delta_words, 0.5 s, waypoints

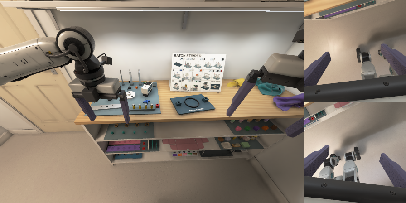R 302 230 182, 0 100 0, 87 0 -50, 128. L -166 310 256, 0 100 0, 100 0 -8, 128. Base. Head 5 41. Camera 1358, 0 66 75, 100 0 0

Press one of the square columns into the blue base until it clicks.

R right 1 near 1 tipaway 0 L right 0 B500500421
